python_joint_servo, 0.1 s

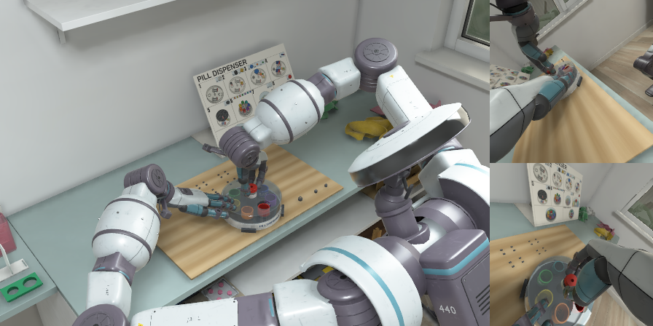R joints 148 22 -111 112 87 -104 153, 675 -45 107, 1 1 -100, 37 -93 0, 25, tips 22 35 153, 34 79 155, 9 81 155. L joints 107 54 -69 105 110 -71 -51, 683 156 51, 1 -5 -100, 10 99 -5, 35, tips 72 -128 92, 37 -177 119, 6 -190 125. Torso joints 276. Base. Camera -297 808 1147, 61 -52 -59, -65 -76 0
right.servo_j([2.581, 0.390, -1.936, 1.949, 1.522, -1.818, 2.664])
right.gripper.move(0.025)
right.move_thumb(0.022, 0.035, 0.153)
right.move_index(0.034, 0.079, 0.155)
right.move_middle(0.009, 0.081, 0.155)
left.servo_j([1.867, 0.948, -1.203, 1.827, 1.923, -1.232, -0.897])
left.gripper.move(0.035)
left.move_thumb(0.072, -0.128, 0.092)
left.move_index(0.037, -0.177, 0.119)
left.move_middle(0.006, -0.190, 0.125)
torso.move(0.276)
base.move(0.000, 0.000, 0.000)

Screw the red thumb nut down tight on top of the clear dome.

right.servo_j([2.582, 0.388, -1.935, 1.955, 1.514, -1.819, 2.644])
right.gripper.move(0.026)
right.move_thumb(0.022, 0.033, 0.153)
right.move_index(0.034, 0.079, 0.154)
right.move_middle(0.009, 0.081, 0.154)
left.servo_j([1.884, 0.936, -1.225, 1.829, 1.884, -1.258, -0.867])
left.gripper.move(0.021)
left.move_index(0.038, -0.177, 0.120)
left.move_middle(0.007, -0.177, 0.139)
